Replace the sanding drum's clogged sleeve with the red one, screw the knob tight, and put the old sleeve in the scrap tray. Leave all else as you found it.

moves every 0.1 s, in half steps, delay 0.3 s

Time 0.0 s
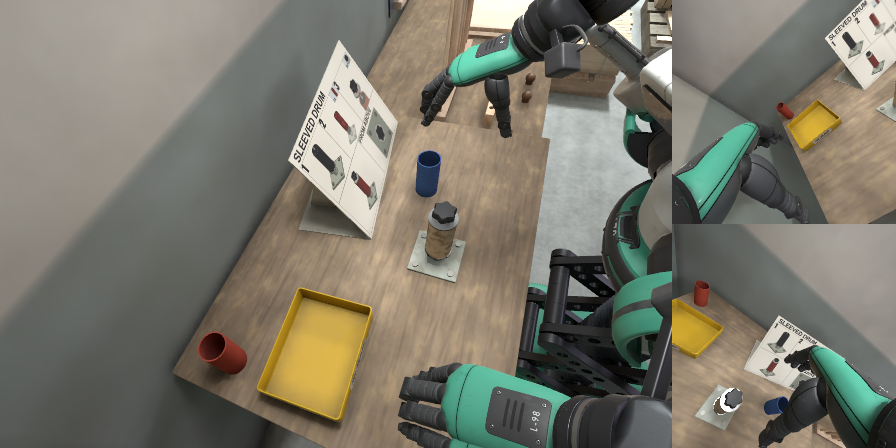C555 R541599361500600500408500539096t515488623i521606624m504606625r487607622l472604602e594592419 L525606264501600499592499460096t515512623i521394624m504394625r487393622l472396602e572628216

hold
B500504500
B500515500
B500528500
B500538500
R495500487 B500541500
B500536500
B500524500
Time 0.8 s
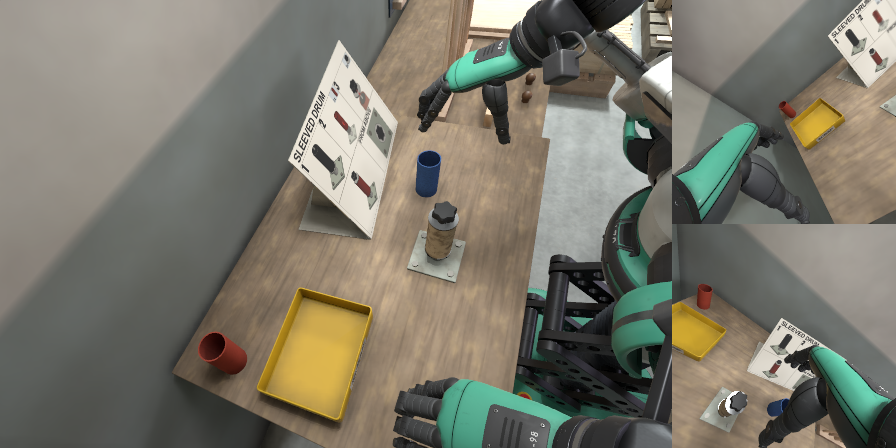C555 R539598355499600500408500539096t515488623i521606624m504606625r487607622l472604602e592592414 L523606259500600499592499460096t515512623i521394624m504394625r487393622l472396602e570628211

hold
hold
hold
hold
hold
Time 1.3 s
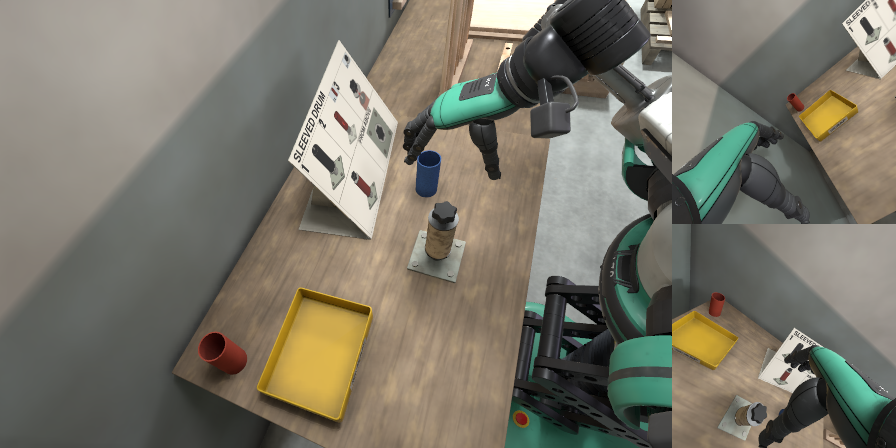C555 R533599342500600501408500539096t515488623i521606624m504606625r487607622l472604602e586592400 L517607245501600500592499460096t515512623i521394624m504394625r487393622l472396602e564628198

hold
hold
hold
R509508521500496500500t500504501i500497501m500496500r500496500l500497502e515500523 L505502523500506500500t500497501i500503501m500504500r500504500l500503502
R517518539500492500500t500509501i500491501m500491500r500491500l500493504e533504550 L508508545500512500500t500491501i500509501m500509500r500510500l500507504
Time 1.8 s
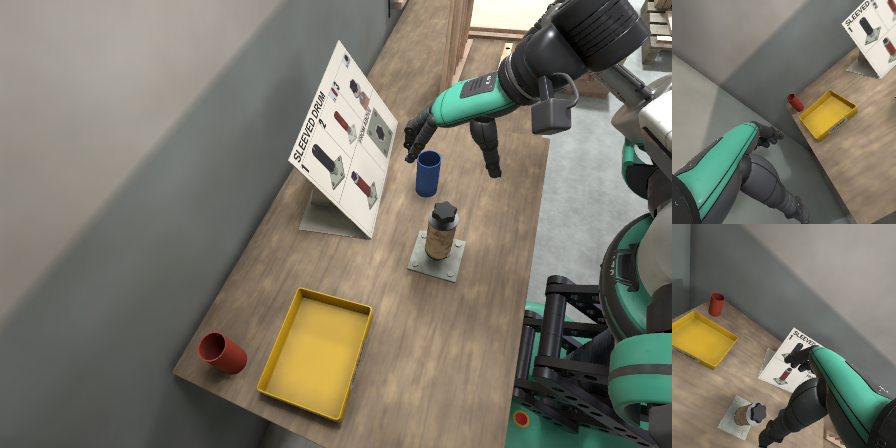C555 R533599342500600500408500539096t515488623i521606624m504606625r487607622l472604602e586592401 L517606246501600500592499460096t515512623i521394624m504394625r487393622l472396602e564628198

R527530566500486500500t500511501i500489501m500488500r500488500l500491504e562504579 L513514577500520500500t500488501i500511501m500512500r500512500l500509504
R533536585498482500500t500511500i500489500m500488500r500489500l501491504e588506593 L515518599500526500500t500488500i500512500m500512500r500512500l501509504
R537540596498480500500t500508501i500497500m500499500r500495500l500496502e605512596 L518520613500530500500t500489500i500511500m500512500r500512500l501508503
R540544600498478498500t500501500i500499500m500499500r500499500l500498501e599536589 L521522614500530500500i500506500m500507500r500506500l500507502
R540546598500478498500t500505500i500498500m500498500r500498500e591556580 L519524615502530502500t500490500i500504500m500503500r500506500l500506501
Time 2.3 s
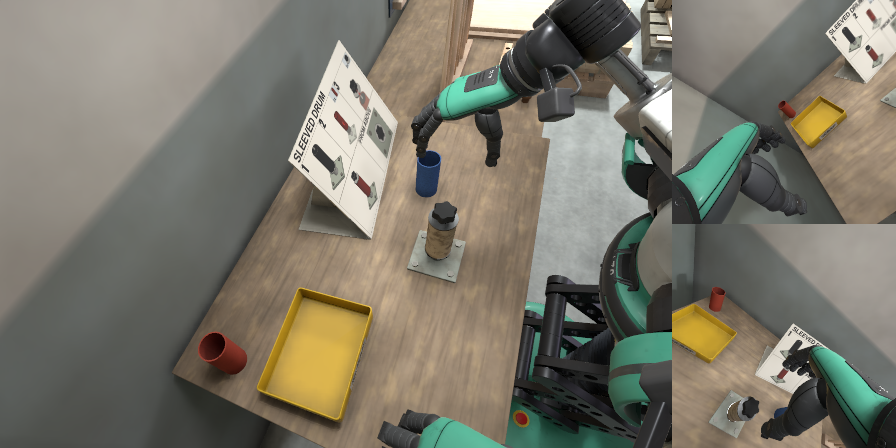C555 R537603351500600501405499532083t515498624i521595626m504596625r488596622l472596606e593593409 L519608257501600499587499451082t515502625i521405626m504404625r488404622l472404606e564626198

R540546598500478500500t500515500i500492501m500494500r500498500 L519524615502530502500t500498500i500501500m500502500r500502500
R540544598500478500500t500501500i500498500m500497500 L519524615502530500500t500498500i500501500m500501500r500504500l500502500
R540546600500478498500t500496500 L519524615502530500500t501486499i500508500m500506500
R538546598500480498500 L519524617502530502500t500499500i500502500m500502500
R538546598500480500500 L519526617502532502500t500496500i500502500m500502500e473434545
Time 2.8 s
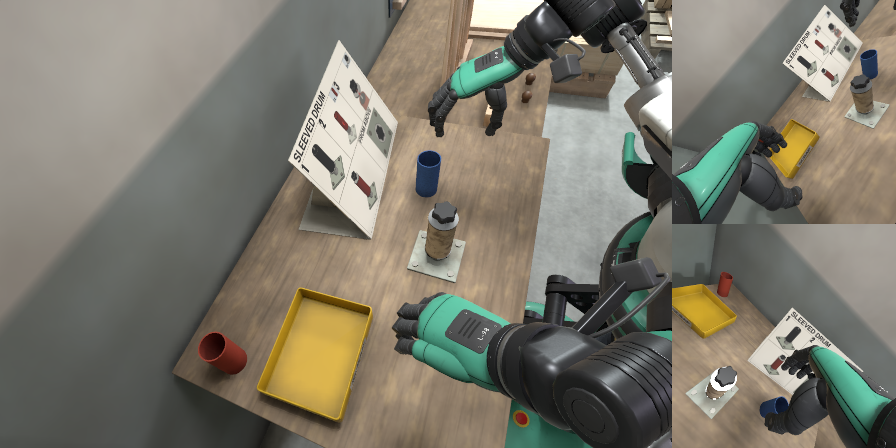C555 R547614376499600500401499514063t515511625i521588626m504590625r488591622l472593608e617602431 L524614285500600499572499431062t515490624i521414626m504413625r488414622l473413609e562615201

R539544596500480500500 L519526615502532500500t499506500e469436554
R536542592500480500500 L519526615502530500500e466438561
R531536575500484500500 L519526615502530502500t500504500e464442569
R522526555500488500500 L519528615504532501500t500502500
R513514530 L518532613504532499500
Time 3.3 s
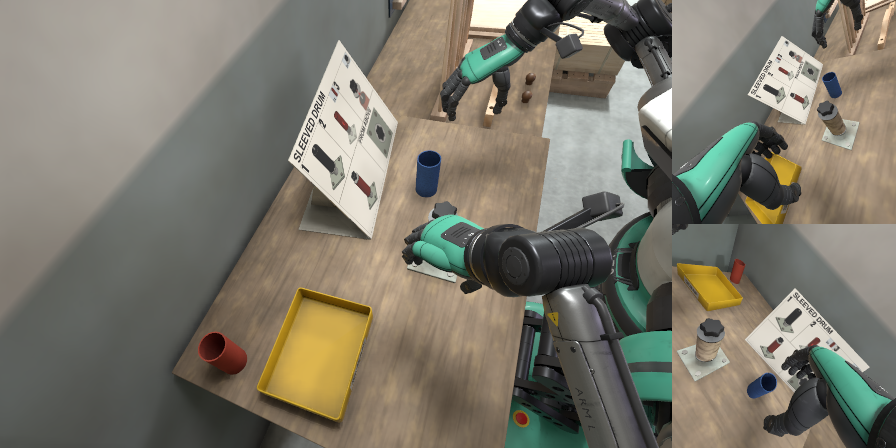C555 R557626400500600500400500496071t515504625i521590626m504590625r488591622l472593608e643618438 L530621313500600498551498414055t515486624i521417626m504417625r488417622l472414609e556598211

R503504512500498500500 L516532613502530500500
L516534611502530502500
L516538601502528502500
L512542573504520499500
L507540541504512499500
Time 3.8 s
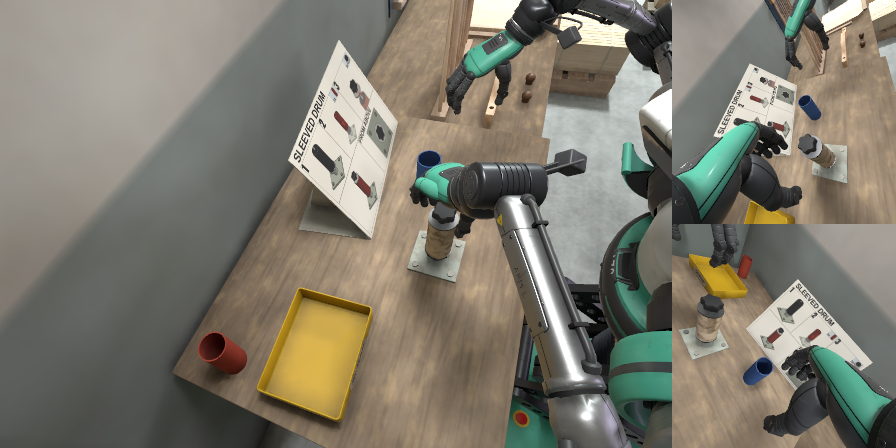C555 R561631410500600500401500489072t515504625i521590626m504590625r488591622l472593608e655623437 L535629341500600498527499404057t515489624i521417626m504417625r488417622l472414609e547585231

L501526516502506502500
L501510504
hold
hold
hold
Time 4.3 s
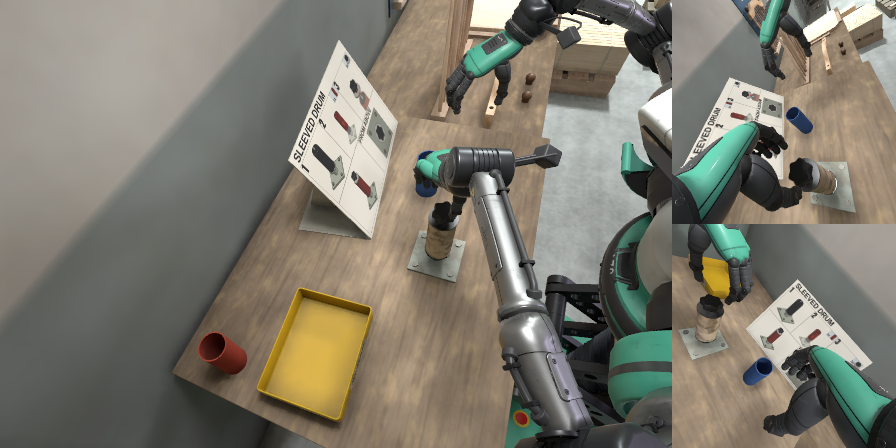C555 R561631410500600500401500489072t515504625i521590626m504590625r488591622l472593608e655623437 L537638355500600500514500401057t515489624i521417626m504417625r488417622l472414609e541583246

L498498498
L493496495500498500500
L483494487500496502500
L472490475499492504500
L459486462497488507500
L449480452498484509500e523492464
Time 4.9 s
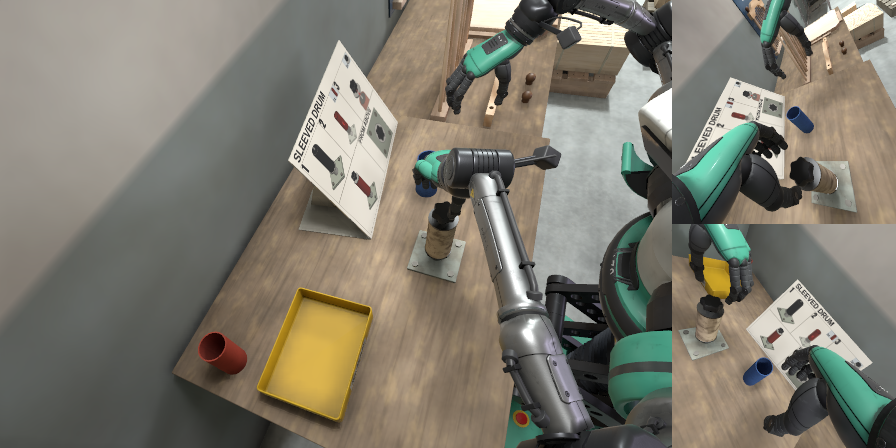C555 R561631410500600500401500489072t515504625i521590626m504590625r488591622l472593608e655623437 L536638354499600500515500401057t515489624i521417626m504417625r488417622l472414609e541583246

L440474439498480511500e531490454
L435470428498476511500e538492447
L432466414498474511500e539498442
L432464404500472510500e543504435
L436462393502472508500e546510431
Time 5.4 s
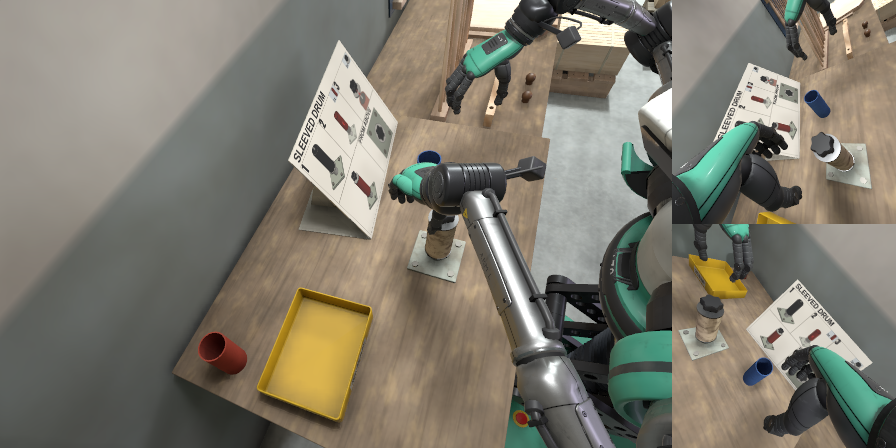C555 R561631410500600500401500489072t515504625i521590626m504590625r488591622l472593608e655623437 L523633343493600498527500404057t515489624i521417626m504417625r488417622l472414609e545583238

L440466386503470505500e548520430
L446468383505470503500e548530430
L456474381506472501500e546542431
L465482385510474498500e543552433
L474492391511478495500e538560439
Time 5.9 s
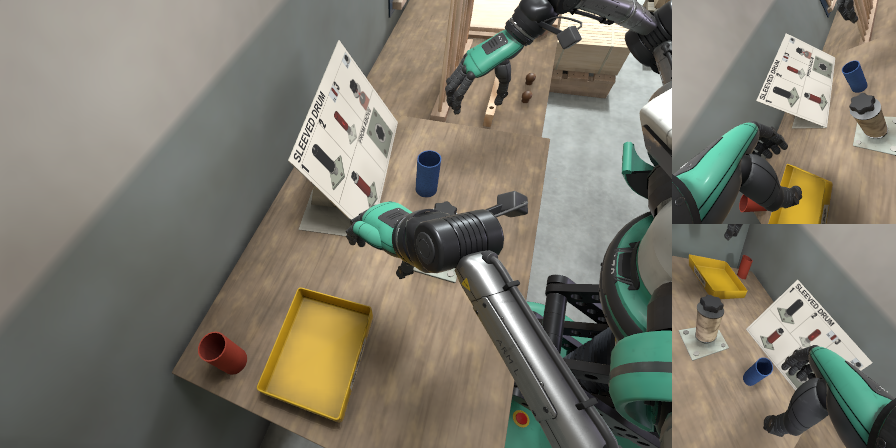C555 R561631410500600500401500489072t515504625i521590626m504590625r488591622l472593608e655622437 L507624317487599498550505413057t515489624i521417626m504417625r488417622l472414609e555585221

L483502403513482493500e529570445
L493512420512486491500e519576455
L499522441514492489500e509580465
L504528462514500489500e497580478
L507528484514506489500e483582489
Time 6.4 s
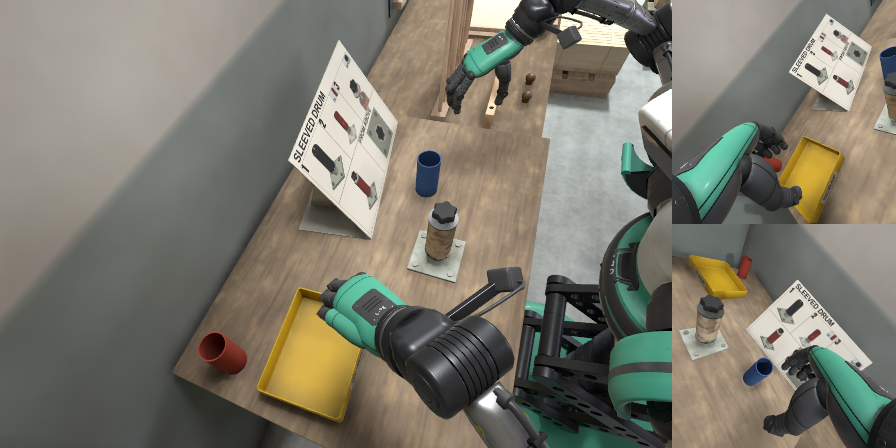C555 R561631410500600500401500489072t515504625i521590626m504590625r488591622l472593608e655623437 L499622291490599507566512426057t515489624i521417626m504417625r488417622l472414609e565600204

L513530505510512490500e473576500
Re500502500 L518530525508516490500e463570510
L523526538506520490500e455564520
L528518551505524493500e449556529
Re500498500 L532516561501528496500e443548537
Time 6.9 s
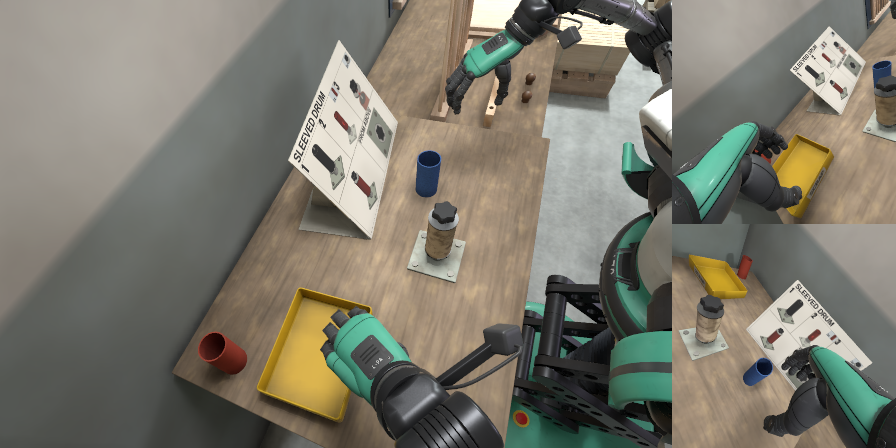C555 R561631410500600500401500489072t515504625i521590626m504590625r488591622l472593608e655622437 L501629287500598518565514425057t515489624i521417626m504417625r488417622l472414609e563621199

L533508568498530500500e442534543
L538504570495530503500e443520547
L539502567493528504500e447508548
L540500563491528506500e451502547
L539498557489526506500e455494547
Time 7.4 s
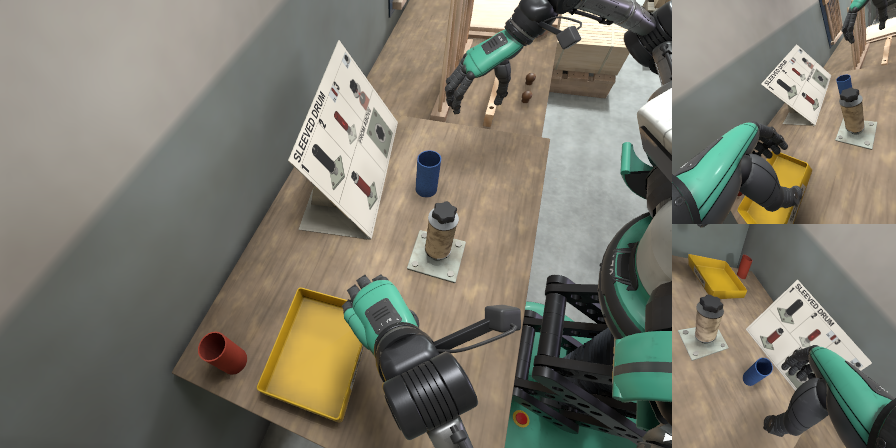C555 R561631410500600500401500489072t515504625i521590626m504590625r488591622l472593608e655623437 L509633301508598519547513413057t515489624i521417626m504417625r488417622l472414609e550634207

L538498551490524508500e460490543
L532498544490520508500e466484542
L530498536490518508500e473486535
L527498529490516508500e478484529
L521498522493512508500e483486526
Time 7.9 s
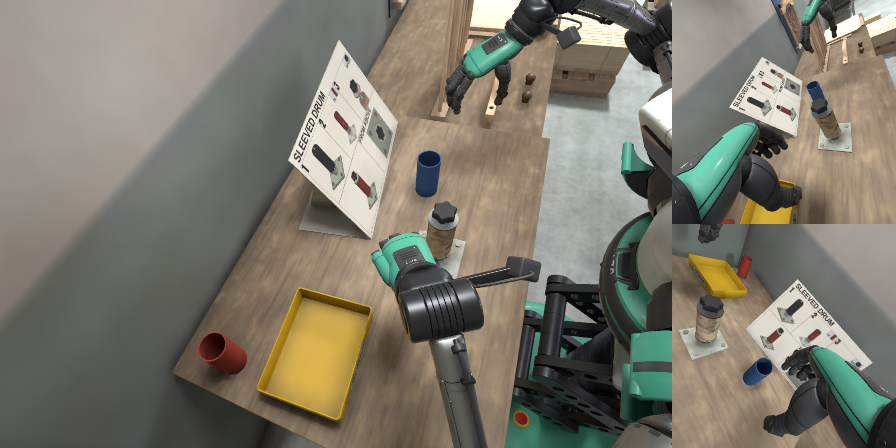C555 R561631410500600500401500489072t515504625i521590626m504590625r488591622l472593608e655622437 L519633315506599508525506403057t515489624i521417626m504417625r488417622l472414609e538634219

L516500517495508505500e488490519
L510498510497506503500e492492512
hold
L502498502
hold
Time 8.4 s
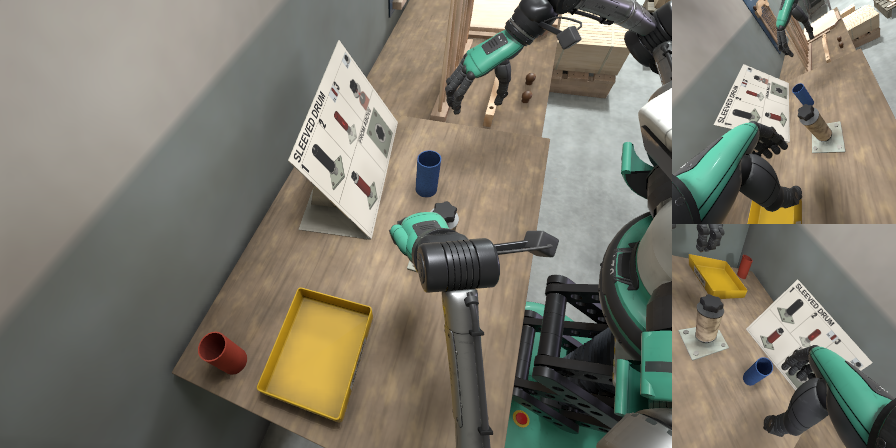C555 R561631410500600500401500489072t515504625i521590626m504590625r488591622l472593608e655622437 L524633321500600501514500401057t515489624i521417626m504417625r488417622l472414609e533631227

L500500500
hold
L500500502
L508498517
L514498536
L521498561
L527500578
L534502591500498500500
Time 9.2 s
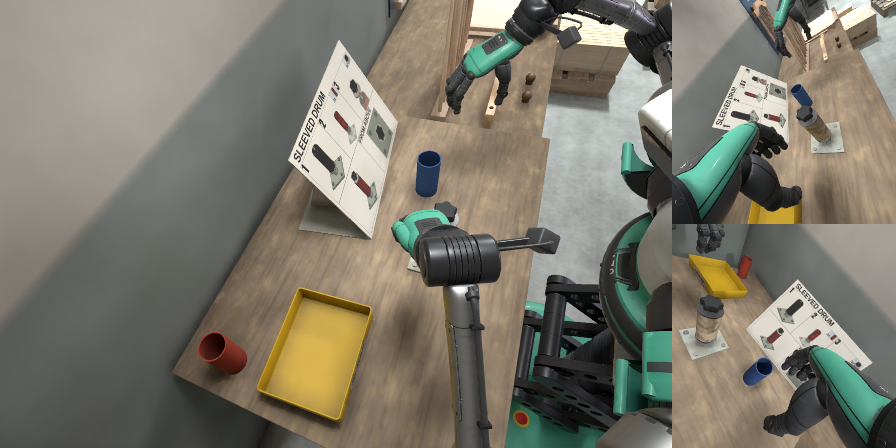C555 R561631410500600500401500489072t515504625i521590626m504590625r488591622l472593608e655623437 L525633322500600500513500401057t515489624i521417626m504417625r488417622l472414609e532630228

L535506595
L534512591
L530520581
L523528558e493500544
L513532532
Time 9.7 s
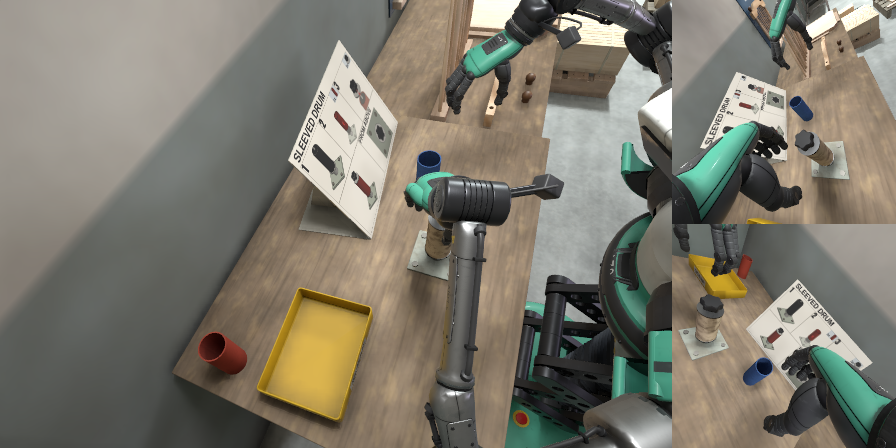C555 R561631410500600500401500489072t515504625i521590626m504590625r488591622l472593608e655623437 L532633341500600499514499401057t515489624i521417626m504417625r488417622l472414609e524628246

L505522511
hold
L500500500
hold
hold
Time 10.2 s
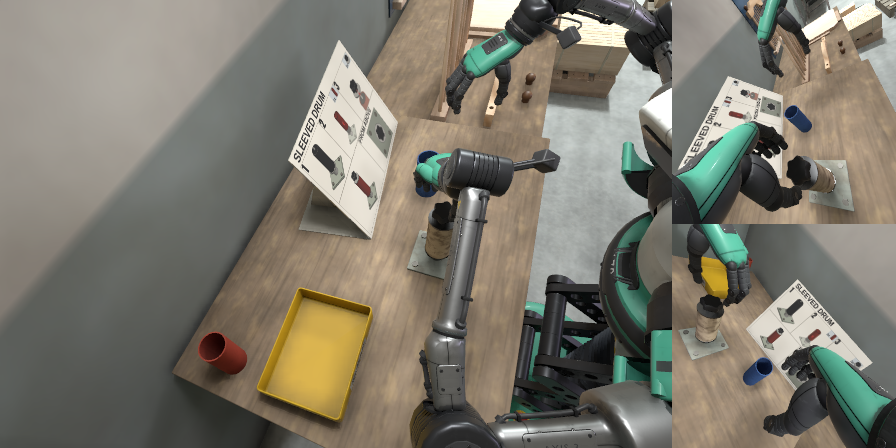C555 R561631410500600500401500489072t515504625i521590626m504590625r488591622l472593608e655622437 L537639354500600500514500401057t515489624i521417626m504417625r488417622l472414609e523629257

hold
hold
L500498498
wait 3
L500516500
L500534502t500497500i500502500m500503500r500503500l500504500
L500546502t500491500i500508500m500508500r500508500l500509500
L500542500t500488500i500512500m500512500r500512500l500513500
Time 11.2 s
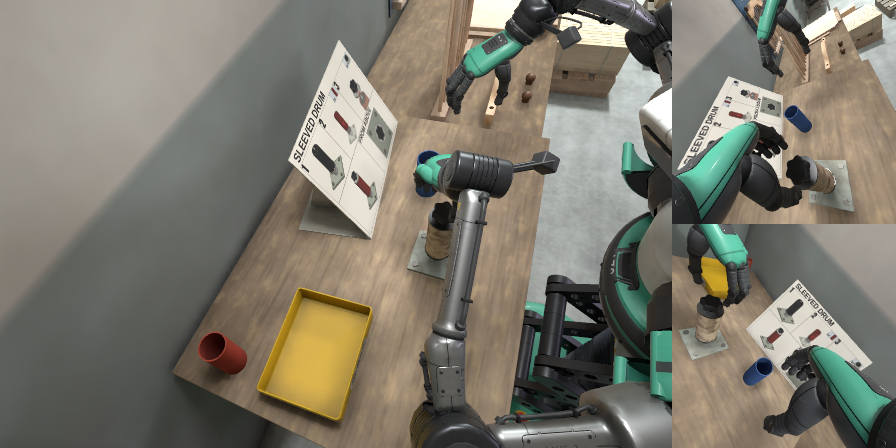C555 R561631410500600500401500489072t515504625i521590626m504590625r488591622l472593608e655622437 L537639354500600500514500401057t515489624i521417626m504417625r488417622l472414609e523629256

L500526498t500489500i500512500m500512500r500512500l500512500
Lt500491500i500506500m500505500r500505500l500506500
Lt500497499i500504499m500501499r500504500l500503500
Lt501485496i500510497m500504498
L500502500t503474492i499516496m500508497
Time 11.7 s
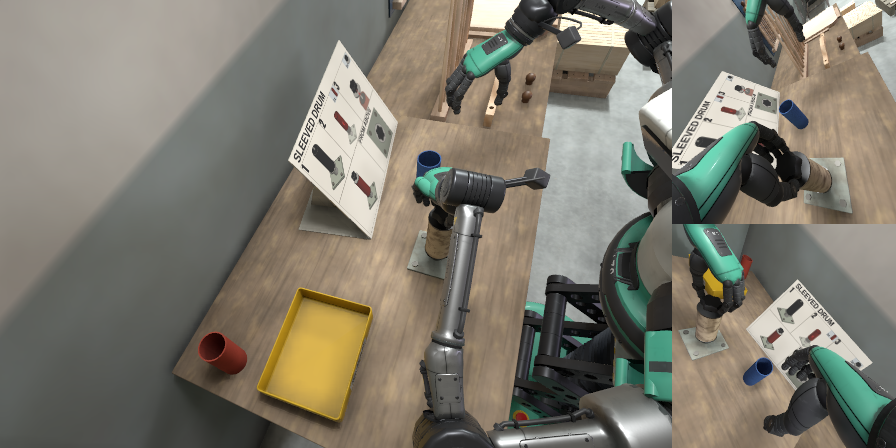C555 R561631410500600500401500489072t515504625i521590626m504590625r488591622l472593608e655622437 L537648354500600500514500401038t515480625i521427626m504427626r488428622l472427609e523633254

L500500500498492500500t503471491i499517496
L500500500498454500500t503470491i499519496m500510498r500501500l500501500
L500500500500412500500t503471491r500502500l500502500
L500502500500386500500i500519495
L502502502500380500500m501510497e495448573
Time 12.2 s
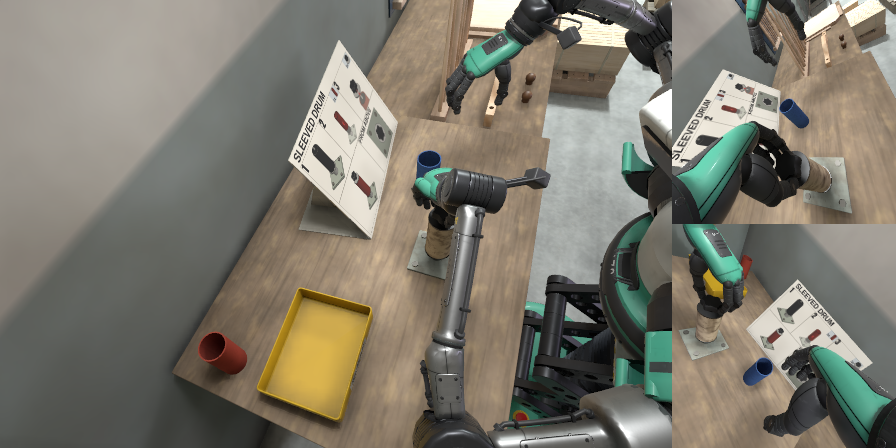C555 R561631410500600500401500489072t515504625i521590626m504590625r488591622l472593608e655622437 L537648354500600500518500402035t515477624i521427625m504427625r488432622l472430609e523633254

L502502502500380498500e505412579
L502502502500388500500e519386576
L502500500498426500500e519414549
L502500500498468500500
hold
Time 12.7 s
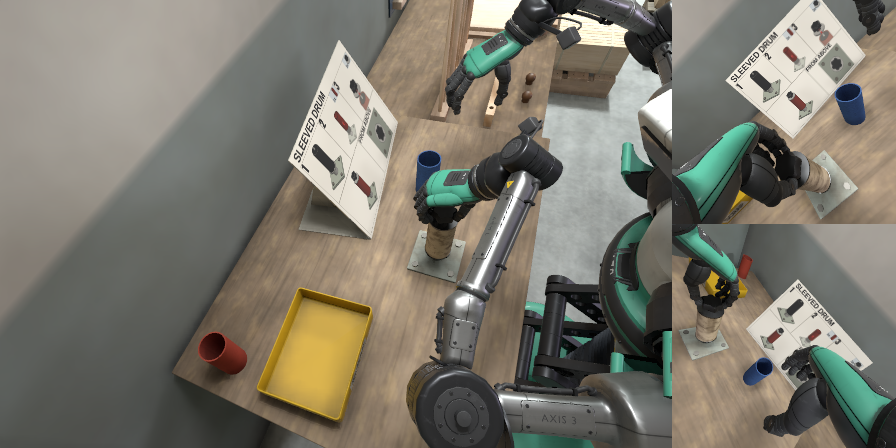C555 R561631410500600500401500489072t515504625i521590626m504590625r488591622l472593608e655623437 L537648354501600501591500459035t514478624i522428626m504427625r488434622l472432609e523621267

hold
hold
L496502501t502485497i499509498m500505499e502494498
L492502502t499500500i500501500m500501500e503486493
L490502500t500501500i500499500m500499500r500499500l500499500e505482493
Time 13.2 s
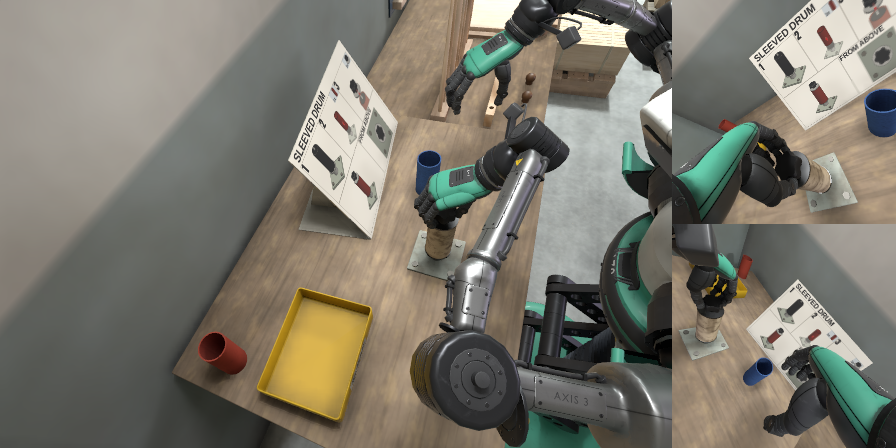C555 R561631410500600500401500489072t515504625i521590626m504590625r488591622l472593608e655622437 L537648354500600500598500481035t514477624i522428626m505427625r488434622l472432609e525610273

L488502503i500498500m500497500r500498500l500498500e505482495
L490500508500502500500t500499500i500497500m500496500r500497500l500497500e503486497
L489500517500504500500t500499499i500496500m500496500r500496500l500496500e505484505
L485500526500506500500t502504499i500492500m500492500r500489500l501490500e508480508
L477500534500508500500t504505500i500492500m500492500r500489500l501488500e506484511
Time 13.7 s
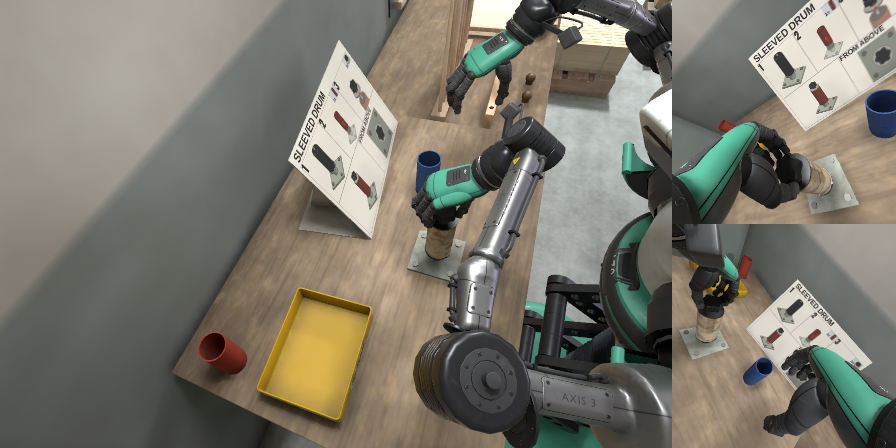C555 R561631410500600500401500489072t515504625i521590626m504590625r488591622l472593608e655623437 L535648355500600500598500481043t513484625i521427626m505426625r488433622l472431609e526607272

L460500531500512500500t505501500m500495500r500488500
L445500522500514502500l500495500
L443500500500514502500t501493500l499497500
L450500478502514502500t496491500r500499500
L470500457502516500500t493492501
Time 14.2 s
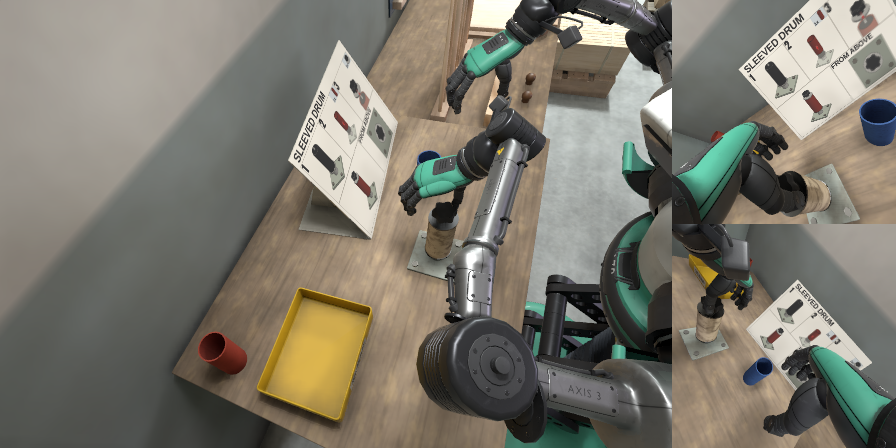C555 R561631410500600500401500489072t515504625i521590626m504590625r488591622l472593608e655622437 L530648361501600499596499474064t518497624i522418626m504417625r488419622l473418609e527604274

L497502447500516500500t489497500l500499500
L529502457498518500500t489504500
L550502477500518500500t491509500
L557500506500518500500t495512500e503490503
L551500530500516500500t500511501
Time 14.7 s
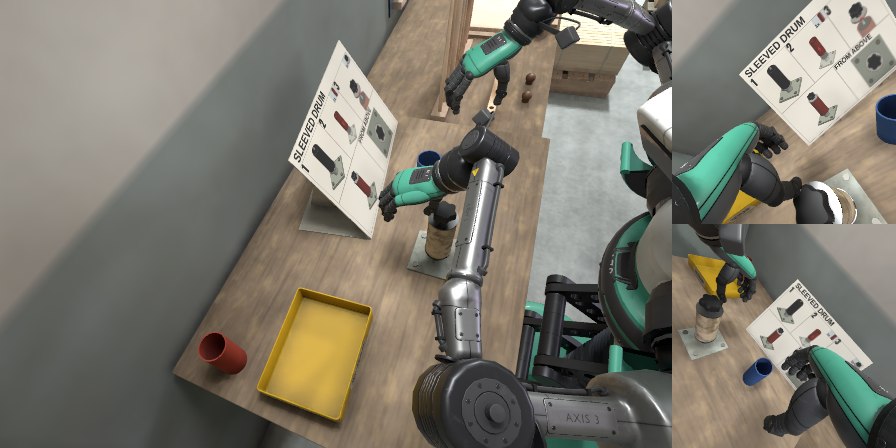C555 R560631410500600500401500489072t515504625i521590626m504590625r488591622l472593608e655622437 L522648355500600500593500463047t517479624i522418626m504417625r488416622l472415609e525607264

L531500550500516500500t505508501
L506498558500514500500t509502501e496514546
L478498552500514500500t512496501
L457500536502514500500t511488501
L446498508502514500500t504486501
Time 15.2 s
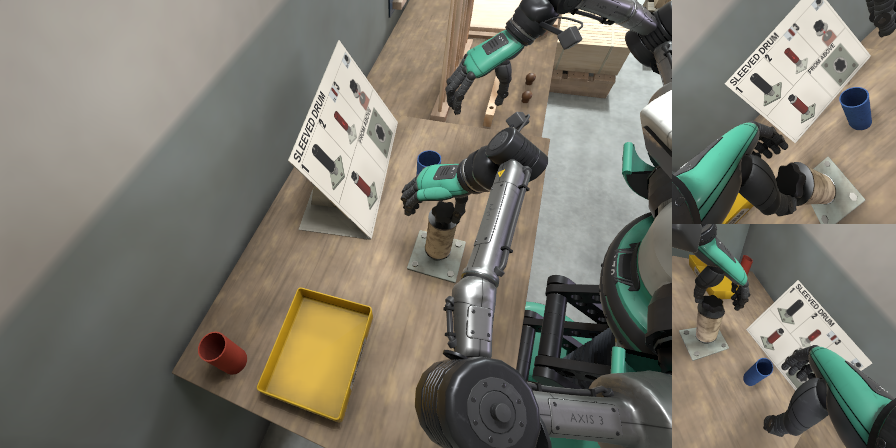C555 R561631409500600500401500489072t515504625i521590626m504590625r488591622l472593608e655622437 L533648359500600499586499450068t505500623i522418626m504417625r488416622l472414609e526606265

L451500480502514502500t498486500
L473500459500516502500t495491500
L497500449500518500500t493498500
L525500456500518500500t491505500
L547502469500516500500t491512501e503500467
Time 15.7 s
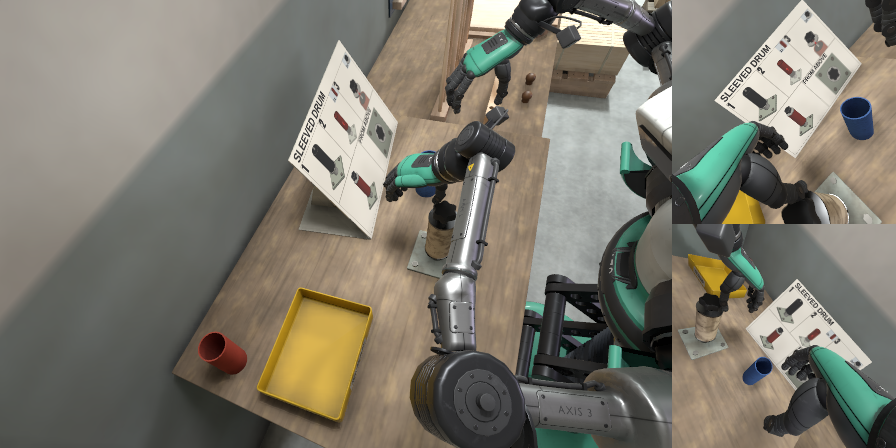C555 R561631410500600500401500489072t515504625i521590626m504590625r488591622l472593608e655623437 L524648363500600500580500440052t524484624i522418626m504417625r488416622l472414609e525610267

L559502497500516500500t495515501e501496496
L558500522500516500500t501516501e501490522
L543502546500516500500t507512501
L519500557500514500500t511504501
L487498554500514500500t514495501
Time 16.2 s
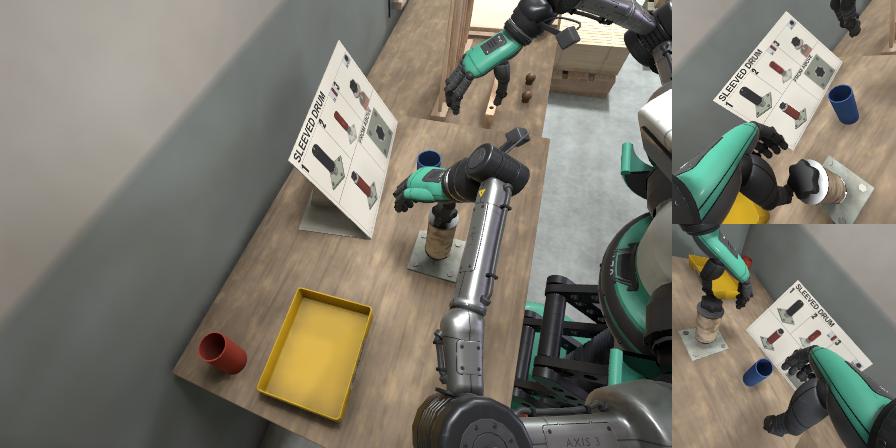C555 R560631409500600500401500489072t515504625i521590626m504590625r488591622l472593608e655622437 L531648356500600500571500430055t503487623i522418626m504417625r488416622l472414609e525611257

L462500541502514500500t510489501
L450500513502516500500t503488500
L452500486502516500500t497489500
L467500462500516502500t492492500
L489502449500516502500t489500500
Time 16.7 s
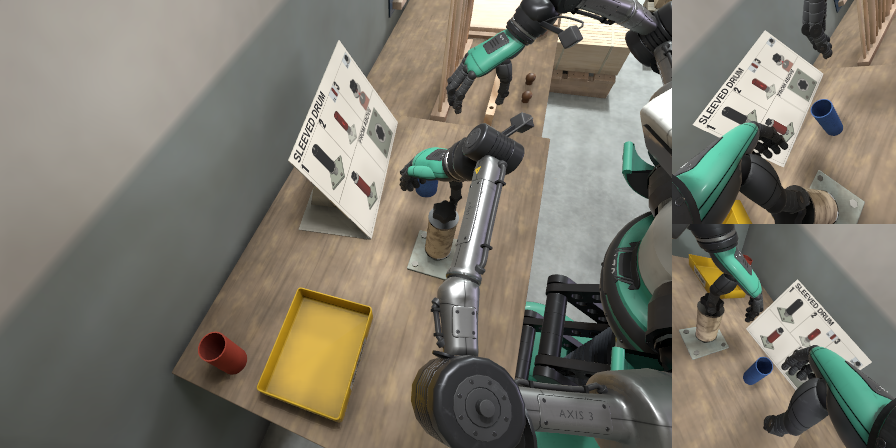C555 R561631410500600500401500489072t515504625i521590626m504590625r488591622l472593608e655622437 L532648367500600499562499421064t524496624i522418626m504417625r488416622l472414609e524611266

L518502449500516500500t491508501
L542504460500516500500t491515502e504502462
L559502487500518500500t497518502e502498489
L563502515500518500500t503517501e499494516
L548498541500516500500t508510500
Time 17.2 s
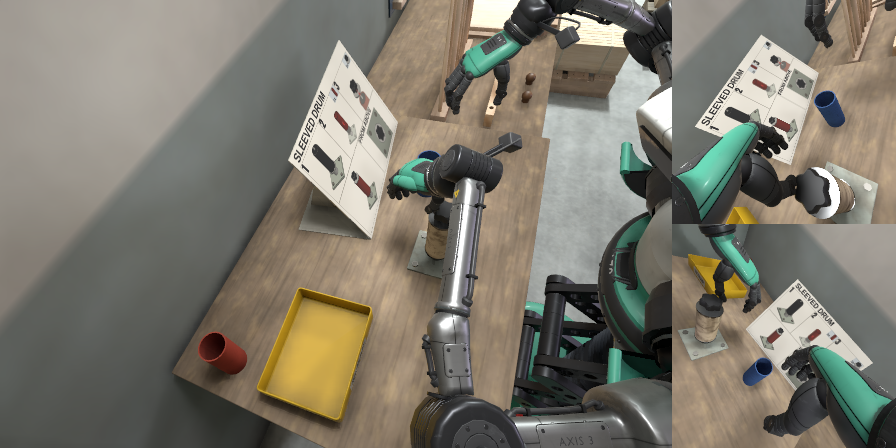C555 R560631410500600500401500489072t515504625i521590626m504590625r488591622l472593608e655623437 L528647359500600500552500414043t512476623i522418626m504417625r488416622l472414609e524615257

L524500554500514500500t512501501
L493498555500514500500t510494501
L469500544502514500500t505490501
L454500516502516500500t500488500
L451500490502516500500t496489500
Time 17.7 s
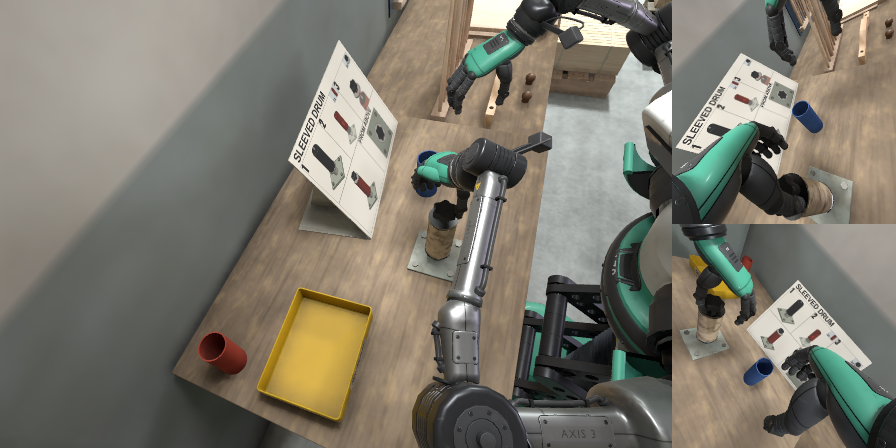C555 R561631410500600500401500489072t515504625i521590626m504590625r488591622l472593608e655622437 L538647365500600499539499408069t517501624i522418626m504417625r488416622l472414609e524614260

L461500463500516500500t490494500
L483502449500516500500t488502500
L513504446500516502500t489510501
L537504455500516500500t493516501e504506460
L557502479500516500500t500518501e502496483
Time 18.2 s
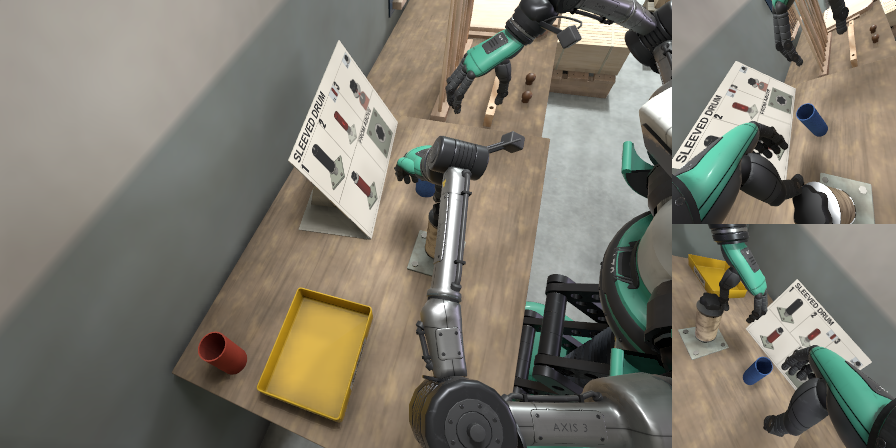C555 R561631410500600500401500489072t515504625i521590626m504590625r488591622l472593608e655622437 L529647366500600500528500404043t521476623i522418626m504417625r488416622l472414609e523617262

L561500499500516500500t507501501i499503500m500503500r500503500l500503500
L534498488t510500501i499508500m500508500r500508500l500509500
L501498469t510498501i500512500m500512500r500512500l500512500
L485500468i500512500m500512500r500512500l500512500
Lt502495500i500501500m499500500r500506500l500504500
